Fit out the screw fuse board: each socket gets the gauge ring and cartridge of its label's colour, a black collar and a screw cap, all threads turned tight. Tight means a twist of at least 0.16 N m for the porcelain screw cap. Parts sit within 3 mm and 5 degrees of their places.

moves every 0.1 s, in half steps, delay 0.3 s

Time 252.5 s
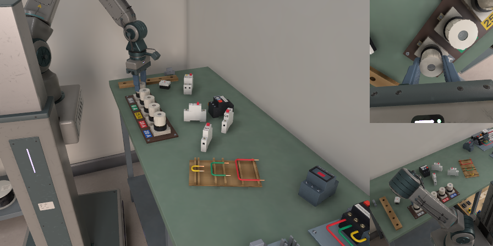C531 R452629536500600500450500414038e392508554

R502504500500614500500
R502504500500600500500e488536536
R502504500500578500500
R502502500500546500500
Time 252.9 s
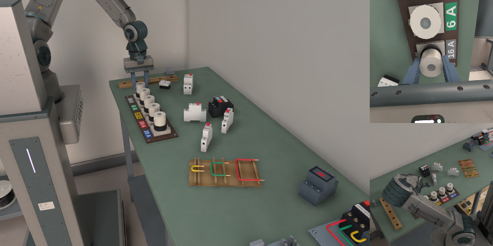C531 R452629536500600500403500477038e389515562

R502502500500520500500
hold
hold
R500500500500500500500
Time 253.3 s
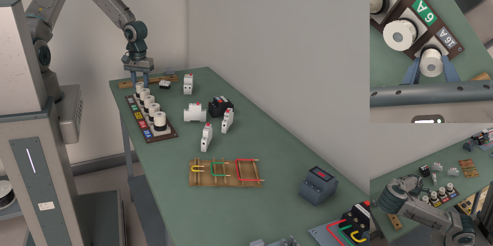C531 R452629536500600500405500532038e386520568

hold
hold
hold
R500500500500500500514
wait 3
